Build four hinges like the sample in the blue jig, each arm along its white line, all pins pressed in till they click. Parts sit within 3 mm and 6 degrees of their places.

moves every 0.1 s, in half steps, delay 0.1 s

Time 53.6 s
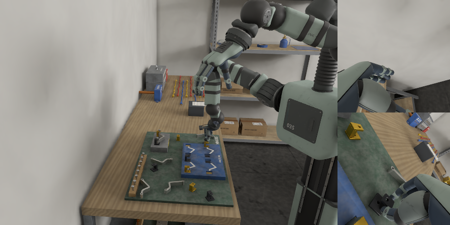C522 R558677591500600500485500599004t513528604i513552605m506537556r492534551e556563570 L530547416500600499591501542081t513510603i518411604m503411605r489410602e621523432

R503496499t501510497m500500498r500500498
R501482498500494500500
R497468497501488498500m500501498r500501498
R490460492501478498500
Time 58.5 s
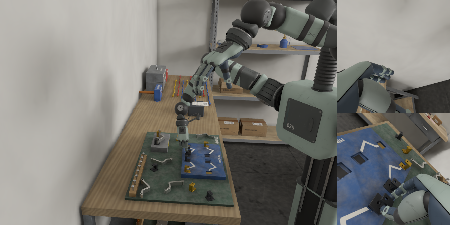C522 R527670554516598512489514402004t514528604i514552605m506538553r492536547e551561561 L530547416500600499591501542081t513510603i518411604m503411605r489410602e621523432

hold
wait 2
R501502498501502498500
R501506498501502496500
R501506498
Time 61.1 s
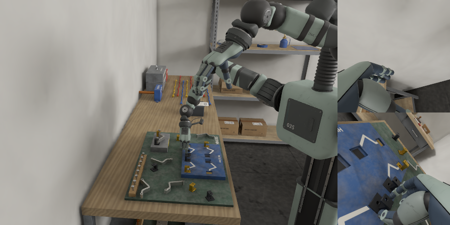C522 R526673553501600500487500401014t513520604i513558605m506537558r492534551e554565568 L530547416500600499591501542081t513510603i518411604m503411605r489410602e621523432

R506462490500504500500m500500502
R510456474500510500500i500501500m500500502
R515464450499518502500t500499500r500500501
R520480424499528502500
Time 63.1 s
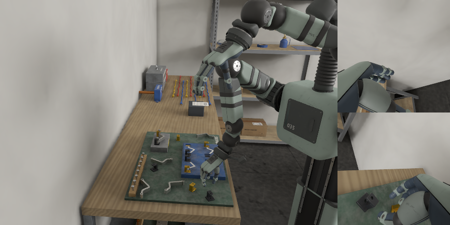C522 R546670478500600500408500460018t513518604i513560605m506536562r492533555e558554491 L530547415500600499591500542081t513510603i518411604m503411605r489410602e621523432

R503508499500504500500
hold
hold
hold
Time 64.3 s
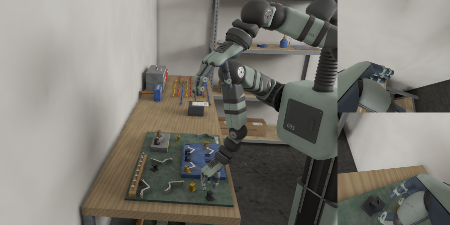C522 R546672477500600500407500463018t513518604i513560605m506536562r492533555e558556490 L530547416500600499591500542081t513510603i518411604m503411605r489410602e621523432

R503508499
R504518501
R504522500t500502500i500499500
R503520499t500505500i500495500
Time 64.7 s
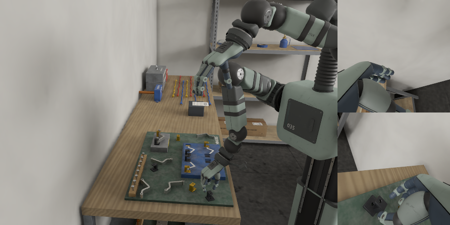C522 R546674477500600500407500463018t513518604i513560605m506536562r492533555e558559489 L530547416500600499591501542081t513510603i518411604m503411605r489410602e621523432

R503512499t500508500i500492500
Rt500503500i500494500
R502500501t500505499i500495499m500500499r500500499
Rt500499500i500499500m499500500r500501500
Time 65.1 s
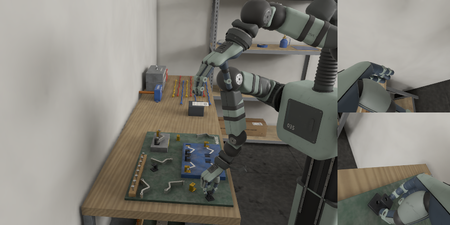C522 R546677477500600499407500463008t513524604i513554605m506536562r492533555e557561488 L530547416500600499591500542081t513510603i518411604m503411605r489410602e621523432

Rt500503500i500496500
Rm500500501r500500501
Rt500504500
Rt500502499
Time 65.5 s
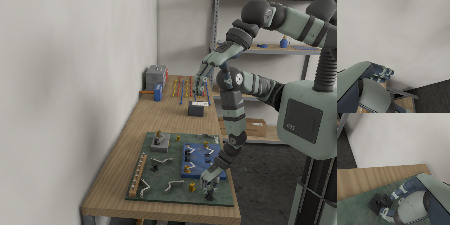C522 R546677477500600499407500463006t513525604i513552606m505536562r492534556e557561488 L530547416500600499591501542081t513510603i518411604m503411605r489410602e621523432

Rt500506498i501493498m500500498r500500498
Rt501510497i502489496m500500497
Ri502489496r500500497
R503496499500498500500t501511497i502489496m500500497
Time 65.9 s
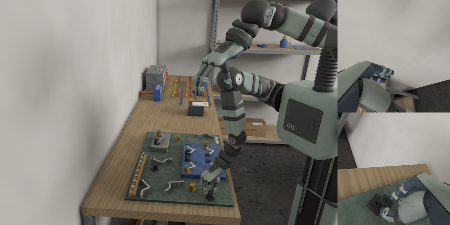C522 R546677477500600499407500463005t513526604i513550605m505536560r492534554e557561488 L530547416500600499591500542081t513510603i518411604m503411605r489410602e621523432

R504484501t501512497r500500498
R502472507500496500500m500500497r500500498
R499470519501488498500r500500498
R493472534501480496500
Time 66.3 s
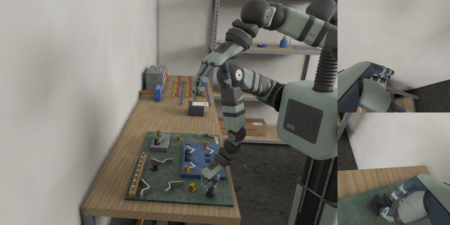C522 R546673478500600500408500460004t513526604i513550605m505537557r492534552e557558490 L530547416500600499591500542081t513510603i518411604m503411605r489410602e621523432

R488482547502472494500m500500497r500500498e464472606
R488490555502466494500e461486624
R490494560502464494500e466498635
R492494561502462494500m500501498r500501498e479502633
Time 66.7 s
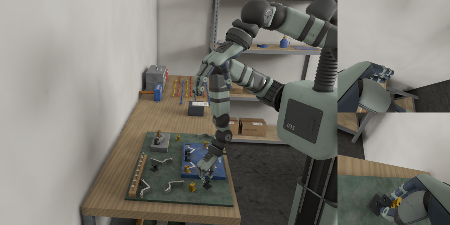C522 R543670488504600502419504442004t513526604i513550605m506537555r492534550e550552511 L530547416500600499591501542081t513510603i518411604m503411605r489410602e621523432

R498496566502460494500
R503498570502460494500
R506498573502462494500
R507498571500462494500r500501499
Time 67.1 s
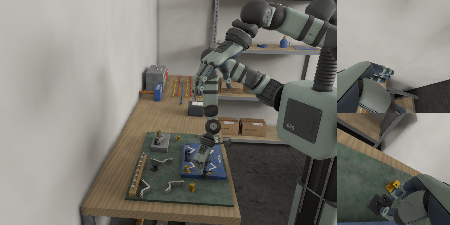C522 R542669504508600505439509421005t513526604i513550605m506538553r492535548e548552538 L530547416500600499591501542081t513510603i518411604m503411605r489410602e621523432

R509500572501462492500
R513500573501462492500
R519498574501464492500
R524498571501464492500
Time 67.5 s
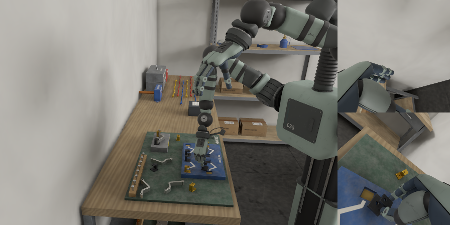C522 R544669522512599508467512406005t513526604i513550605m506538553r492536547e552552553 L530547416500600499591500542081t513510603i518411604m503411605r489410602e621523432

R527500568501464492500
R529500565499466491500
R524500550500474494500
R516502532500484496500
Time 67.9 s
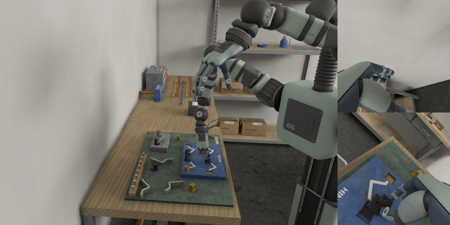C522 R549670535515598511489513401005t513526604i513550605m506538553r492536547e553552555 L530547416500600499591501542081t513510603i518411604m503411605r489410602e621523432

R510502514
Rt502512497i501490497
hold
hold
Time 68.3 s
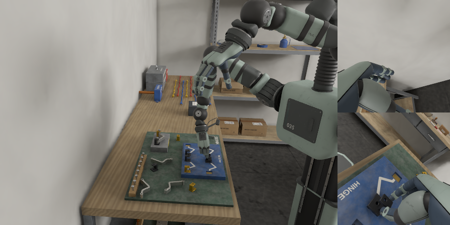C522 R550670538516598511494513401005t513527604i513550605m506538553r492536547e553553556 L530547416500600499591500542081t513510603i518411604m503411605r489410602e621523432

hold
hold
R503500499
hold
hold
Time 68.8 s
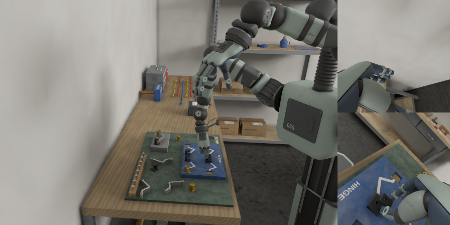C522 R550670538516598512494513401004t513527605i513551606m506538553r492536547e553553556 L530547416500600499591500542081t513510603i518411604m503411605r489410602e621523432

R503498497
hold
R503498499
hold
